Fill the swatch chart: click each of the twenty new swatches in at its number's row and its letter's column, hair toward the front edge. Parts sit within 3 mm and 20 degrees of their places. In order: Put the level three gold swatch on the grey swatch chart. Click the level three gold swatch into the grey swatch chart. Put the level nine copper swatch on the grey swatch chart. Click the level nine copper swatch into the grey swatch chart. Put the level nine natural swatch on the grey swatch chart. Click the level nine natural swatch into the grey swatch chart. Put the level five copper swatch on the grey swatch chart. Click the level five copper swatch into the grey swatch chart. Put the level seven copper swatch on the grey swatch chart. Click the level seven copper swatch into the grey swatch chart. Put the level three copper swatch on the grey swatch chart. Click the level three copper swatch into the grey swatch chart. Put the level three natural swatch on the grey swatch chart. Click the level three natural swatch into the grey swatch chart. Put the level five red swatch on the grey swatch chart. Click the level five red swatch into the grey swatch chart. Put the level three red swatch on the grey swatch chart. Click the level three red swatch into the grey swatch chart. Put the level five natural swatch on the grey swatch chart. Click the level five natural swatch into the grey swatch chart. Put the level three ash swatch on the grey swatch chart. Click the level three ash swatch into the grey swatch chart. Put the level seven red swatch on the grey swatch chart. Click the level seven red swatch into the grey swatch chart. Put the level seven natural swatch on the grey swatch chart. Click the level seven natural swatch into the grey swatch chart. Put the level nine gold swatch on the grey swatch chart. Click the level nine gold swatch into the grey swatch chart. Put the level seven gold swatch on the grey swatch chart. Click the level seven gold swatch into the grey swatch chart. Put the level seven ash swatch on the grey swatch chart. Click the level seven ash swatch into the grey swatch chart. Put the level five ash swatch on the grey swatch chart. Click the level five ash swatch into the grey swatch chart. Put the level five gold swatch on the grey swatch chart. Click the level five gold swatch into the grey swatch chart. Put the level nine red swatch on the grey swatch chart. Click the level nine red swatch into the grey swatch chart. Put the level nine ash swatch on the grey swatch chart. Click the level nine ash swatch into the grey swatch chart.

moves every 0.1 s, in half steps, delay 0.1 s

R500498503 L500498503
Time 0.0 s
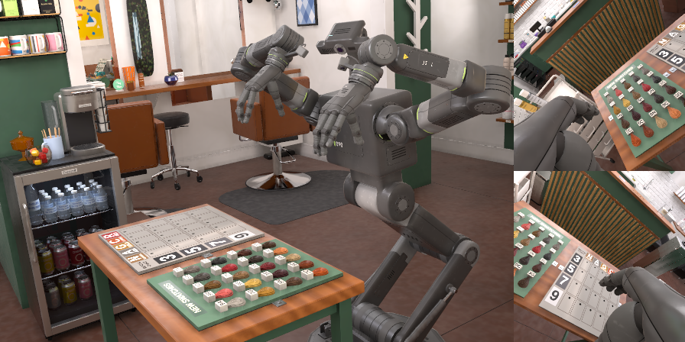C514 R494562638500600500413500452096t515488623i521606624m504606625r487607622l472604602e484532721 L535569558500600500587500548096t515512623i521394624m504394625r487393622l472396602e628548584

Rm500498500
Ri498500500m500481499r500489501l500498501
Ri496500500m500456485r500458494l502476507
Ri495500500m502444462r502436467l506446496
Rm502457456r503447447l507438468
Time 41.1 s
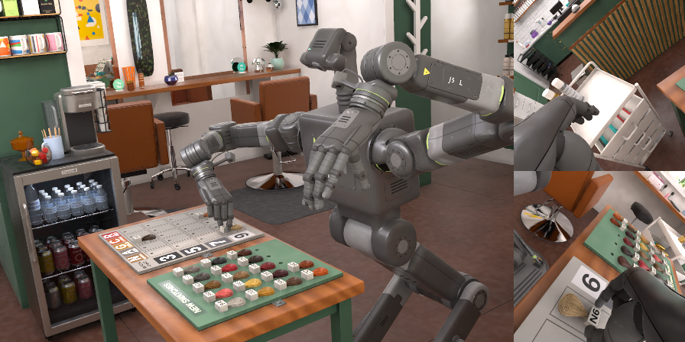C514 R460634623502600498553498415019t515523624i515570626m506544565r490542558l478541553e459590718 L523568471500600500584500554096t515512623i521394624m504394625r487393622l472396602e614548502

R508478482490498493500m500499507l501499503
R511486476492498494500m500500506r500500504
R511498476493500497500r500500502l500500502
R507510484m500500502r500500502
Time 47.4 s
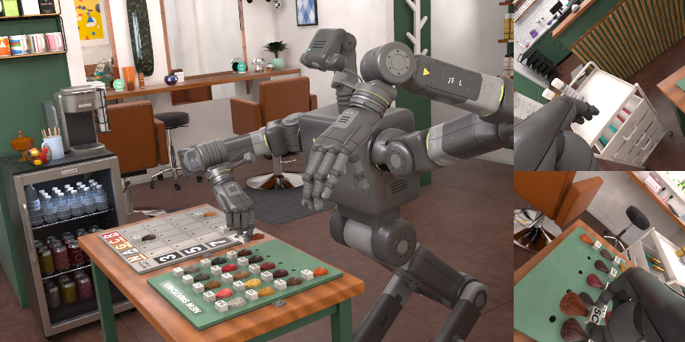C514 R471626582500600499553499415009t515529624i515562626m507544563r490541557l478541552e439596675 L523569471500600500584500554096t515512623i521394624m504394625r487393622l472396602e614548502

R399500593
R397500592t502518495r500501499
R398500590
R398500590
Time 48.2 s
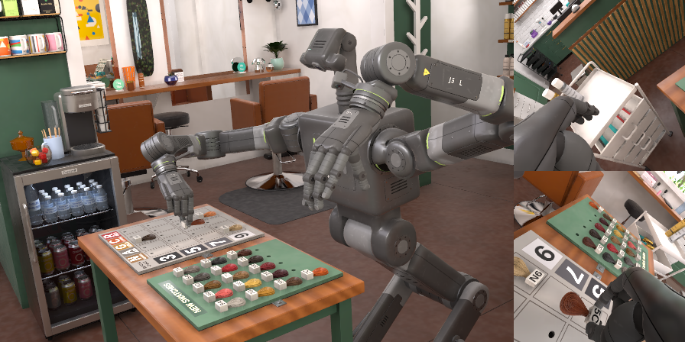C514 R430626618500600499553499415010t515529624i515562626m507545563r490542556l478541551e449592703 L523569471500600500584500554096t515512623i521394624m504394625r487393622l472396602e614549502

R399500588
R409504580
R424508566
R445516548
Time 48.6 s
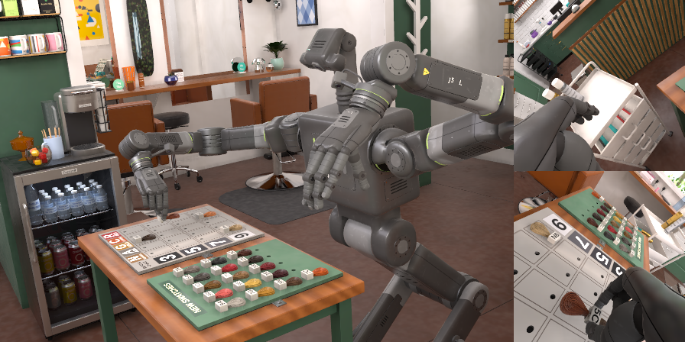C514 R411627634501600499553499415010t515529624i515562626m507545563r490542556l478541551e449591705 L523568471500600500584500554096t515512623i521394624m504394625r487393622l472396602e614548502

R467522529
R487518514
hold
hold
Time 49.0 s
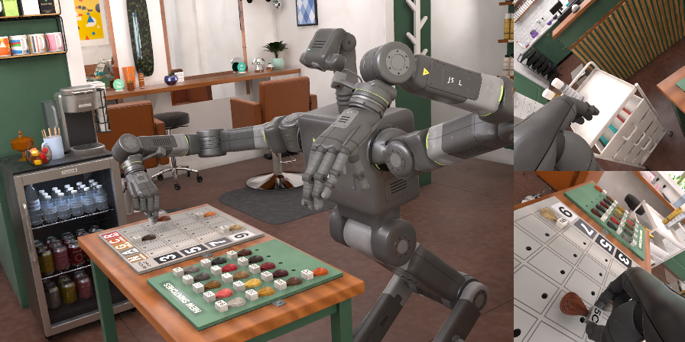C514 R407630638500600500553500415010t515529624i515562626m507545563r490542556l478541551e449592704 L523568471500600500584500554096t515512623i521394624m504394625r487393622l472396602e614548502

hold
hold
R500498500
R501498498
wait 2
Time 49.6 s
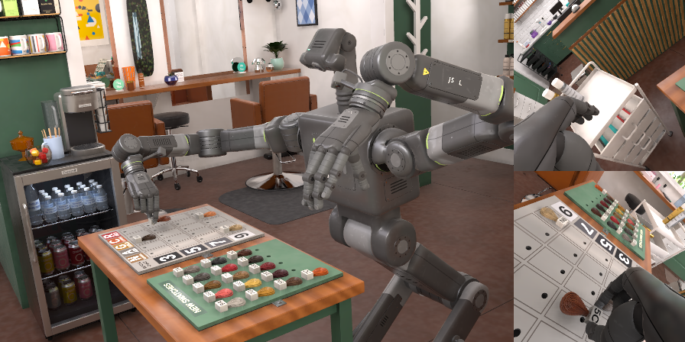C514 R407630638500600500553500415010t515529624i515562626m507545563r490542556l478541551e449592704 L523568471500600500584500554096t515512623i521394624m504394625r487393622l472396602e614548502

hold
R503506503
R504514506
R504516506
R501514503
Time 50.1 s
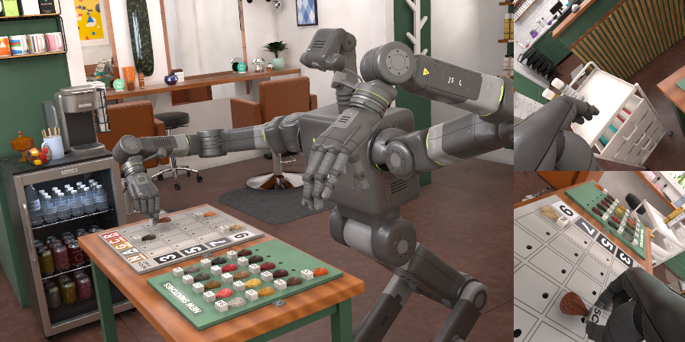C514 R407632638500600500553500415010t515529624i515562626m507545563r490542556l478541551e449592705 L523568471500600500584500554096t515512623i521394624m504394625r487393622l472396602e614548502

R502512501
R500512500
R502510501
R502508501
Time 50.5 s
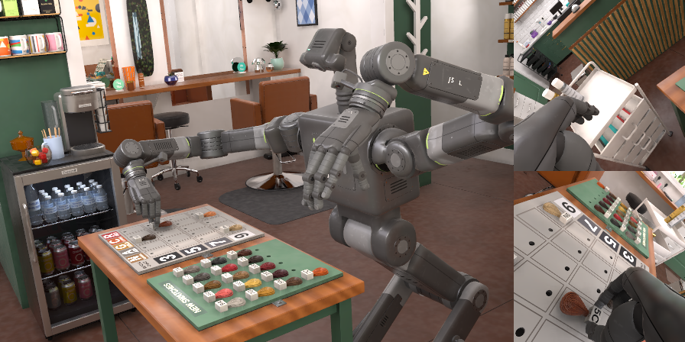C514 R407635638500600500553500415010t515529624i515562626m507545563r490542556l478541551e450593705 L523568471500600500584500554096t515512623i521394624m504394625r487393622l472396602e614548502

R502504501
hold
hold
R500500500t502514496i502487496
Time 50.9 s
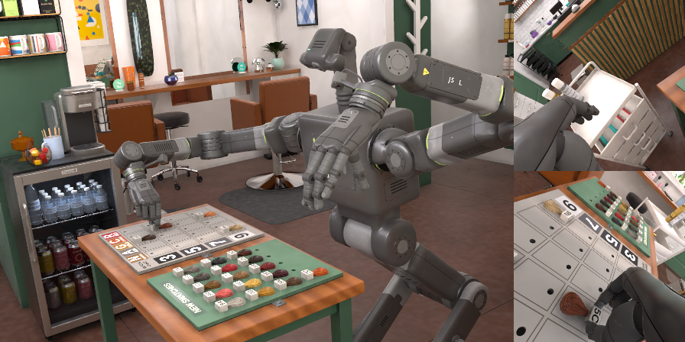C514 R407636638500600500553500415010t515529624i515562626m507545563r490542556l478541551e450593705 L523568471500600500584500554096t515512623i521394624m504394625r487393622l472396602e614548502

Rt501505499i501495499
Rt500499500i500501500
Rt500499500i500501500
Rt500498500i500502500
R502496501t500498500i500502500
R500488500496500498500t500494500i500507500m500500502r500499501l500499501
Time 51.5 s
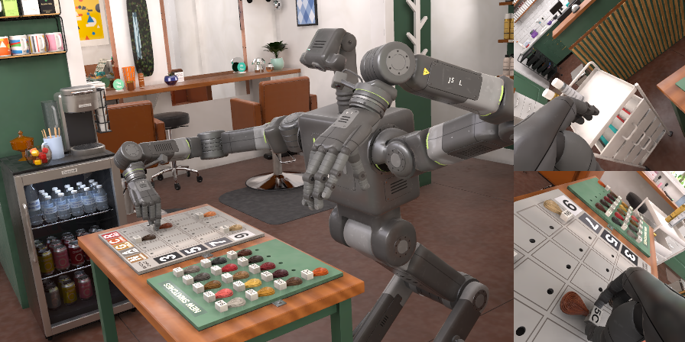C514 R407636638500600500553500415013t515527625i515565626m507545563r490542556l478541551e450594705 L523568471500600500584500554096t515512623i521394624m504394625r487393622l472396602e614548502

R500478500493500497500t500494500r500497503l500499504
R504474491490500493500t500497500m500498507r500498506l500499503
R510476483490500493500m500498508l501499506
R512486474492500494500m499499508
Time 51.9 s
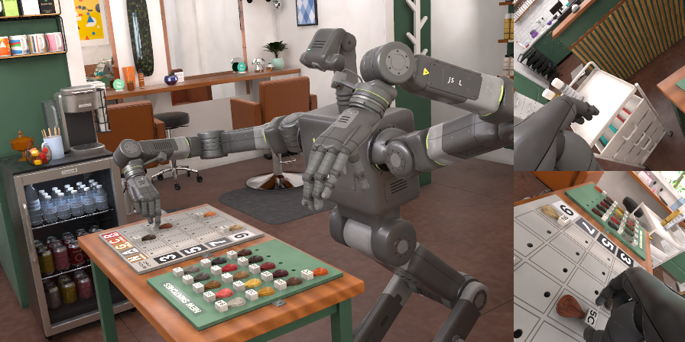C514 R408632637503600495553494416021t515522624i515571626m507544567r490540560l478540554e449593704 L523568471500600500584500554096t515512623i521394624m504394625r487393622l472396602e614548502

R511496476493500497500r500500502l501499504
R507510484r500500502l500500502
R505520494m500500502r500500502
R503528497r500500502l500500501
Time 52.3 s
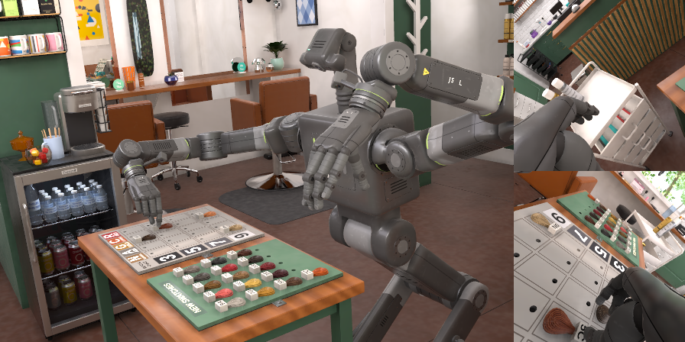C514 R410632632505599491553490416021t515522624i515572626m506543573r490540563l479539559e449595704 L523568471500600500584500554096t515512623i521394624m504394625r487393622l472396602e614548502

R503536499r500500502
R502538501
R500536500
R500536500
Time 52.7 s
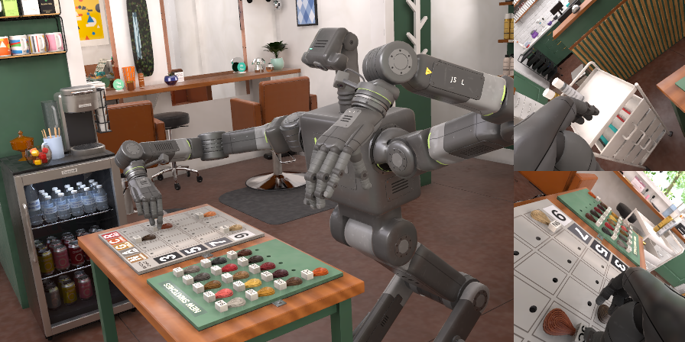C514 R410633633503600492553491416021t514521624i515572626m506543574r490540566l479539560e449595704 L524568471500600500584500554096t515512623i521394624m504394625r487393622l472396602e614548502

Rt501501501
hold
R500522500e501500503
R500496500t500501501
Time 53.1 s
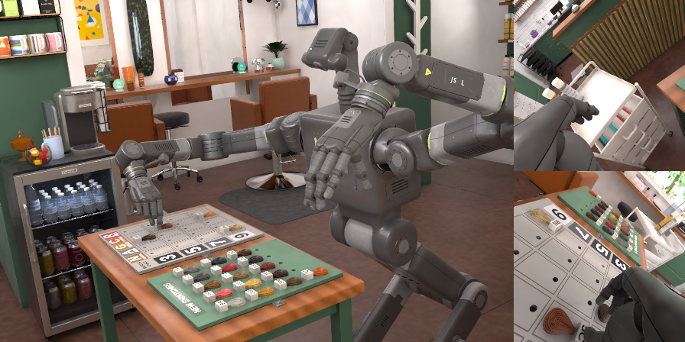C514 R410633633503600492553492416021t515522624i515572626m506543574r490540566l479539560e449594703 L523569471500600500584500554096t515512623i521394624m504394625r487393622l472396602e614548502

R503478497
R510466492t500502501
R528468477t500501500
R550478457500500500500t500499500
